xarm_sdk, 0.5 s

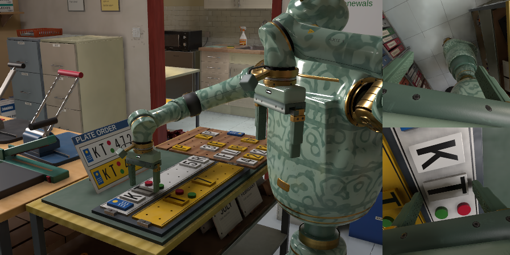R 489 -289 57, 0 1 -100, 56 -83 -1, 88. L 365 266 357, 0 0 -100, 0 -100 0, 110. Base. Camera 839 952 629, -37 -89 -28, -92 39 -1
right.set_servo_cartesian([488.5, -289.2, 57.3, -179.7, -0.5, 34.4])
right.set_gripper_position(679)
left.set_servo_cartesian([364.6, 266.1, 356.9, 180.0, 0.2, 0.0])
left.set_gripper_position(850)
base.move(0.0, 0.0, 0.0)

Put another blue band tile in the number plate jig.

right.set_servo_cartesian([429.2, -347.6, 76.5, -179.3, -0.2, 14.9])
right.set_gripper_position(703)
left.set_servo_cartesian([364.4, 266.0, 356.8, 180.0, 0.1, 0.0])
base.move(0.2, 0.1, 0.0)
